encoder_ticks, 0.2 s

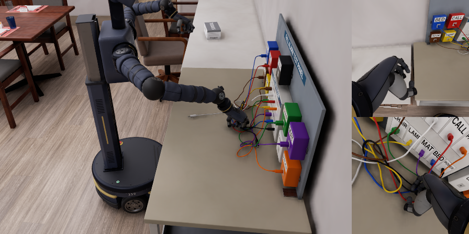R joints 97 72 -118 91 -114 38 -132, 580 -456 -1, 1 5 -100, 98 -21 0, 9, tips 18 30 105, 18 64 107, 7 44 74, -10 40 66, -21 39 59. L joints 104 88 -85 132 90 -60 62, 437 251 224, 4 -50 -87, -100 -7 0, 13, tips 17 -27 107, 17 -67 107, 6 -43 74, -10 -40 66, -21 -39 59. Torso joints 597. Base. Camera 173 -1664 941, 7 82 -57, 99 -12 -4
3153,2862,711,3085,748,2483,549,9,18,30,105,18,64,107,7,44,74,-10,40,66,-21,39,59,3236,3047,1081,3547,3071,1370,2758,13,17,-27,107,17,-67,107,6,-43,74,-10,-40,66,-21,-39,59,597,0,0,2048

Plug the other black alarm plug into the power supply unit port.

3151,2857,712,3075,756,2480,542,6,18,31,106,18,60,108,7,44,74,-11,40,66,-21,39,59,3236,3046,1081,3548,3070,1369,2758,13,17,-27,107,17,-67,107,6,-43,74,-10,-40,66,-21,-38,59,597,0,0,2048
